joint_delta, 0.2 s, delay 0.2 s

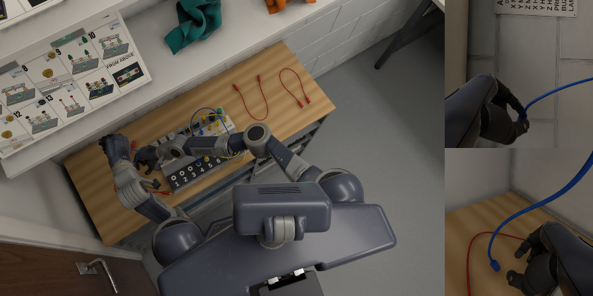R joints -26 64 -97 34 106 -20 8, 445 314 58, -31 38 -87, 72 69 4, 11, tips 15 28 124, 15 66 125, 6 43 74, -10 40 66, -22 39 60. L joints 12 23 17 136 13 -87 -64, 454 360 377, 54 60 -59, -84 46 -29, 2, tips 14 -34 124, 16 -57 125, 6 -45 63, -10 -43 56, -22 -42 51. Torso joints 639. Base. Camera -8 133 1444, 31 -10 -95, -30 -96 1

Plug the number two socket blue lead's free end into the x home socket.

R409454699353607412146499t500500500i500499500m500500500r500500500l500500500 L500501500500499499500498t502484495i503517493m500501501r500500500l500500500
